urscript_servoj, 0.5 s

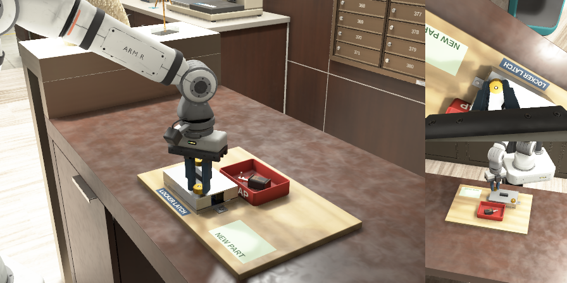R joints 39 15 107 0 58 130, 426 -296 72, 0 0 -100, -19 98 0, 22. Torso joints 370. Camera -272 -832 560, 74 53 -40, 57 -82 -2
servoj([0.6801, 0.2545, 1.8735, 0.0017, 1.0155, 2.2654])
rq_move(204)
set_torso([0.370])

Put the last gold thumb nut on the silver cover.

servoj([0.6799, 0.2545, 1.8742, 0.0016, 1.0149, 2.9101])
rq_move(168)
